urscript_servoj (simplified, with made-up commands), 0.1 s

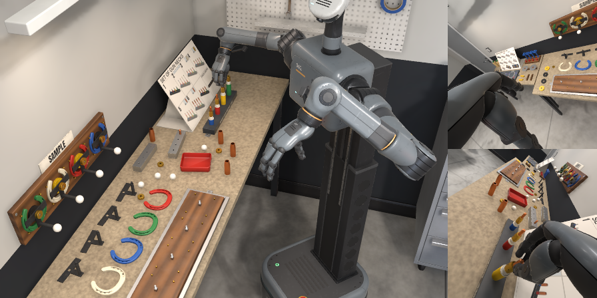R joints -40 50 49 75 100 -87 -90, 143 -689 1015, 0 0 -100, 82 57 0, 10, tips 17 34 124, 25 61 124, 6 61 124, -13 40 66. L joints 14 84 27 123 86 -97 34, 472 380 1431, 0 0 -100, -100 0 0, 96, tips 17 13 122, 29 -106 123, 6 -107 125, -18 -107 121. Torso joints 856. Base. Camera 1051 1258 2318, -33 -71 -63, -90 44 -3
right: servoj([-0.6953, 0.8752, 0.8468, 1.3021, 1.7383, -1.5118, -1.5635])
right: rq_move(228)
right: set_thumb([0.017, 0.034, 0.124])
right: set_index([0.025, 0.061, 0.124])
right: set_middle([0.006, 0.061, 0.124])
right: set_ring([-0.013, 0.040, 0.066])
left: servoj([0.2420, 1.4748, 0.4742, 2.1430, 1.4980, -1.6853, 0.5873])
left: rq_move(0)
left: set_thumb([0.017, 0.013, 0.122])
left: set_index([0.029, -0.106, 0.123])
left: set_middle([0.006, -0.107, 0.125])
left: set_ring([-0.018, -0.107, 0.121])
set_torso([0.856])
set_base([0.000, 0.000, 0.0000])

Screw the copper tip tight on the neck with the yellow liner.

right: servoj([-0.5595, 1.0224, 0.7166, 1.0971, 1.7317, -1.7503, -1.9493])
right: rq_move(238)
right: set_thumb([0.017, 0.033, 0.124])
right: set_index([0.025, 0.058, 0.124])
right: set_middle([0.006, 0.057, 0.124])
left: servoj([0.2418, 1.4751, 0.4728, 2.1415, 1.4974, -1.6846, 0.5860])
set_base([0.000, 0.000, -0.0004])
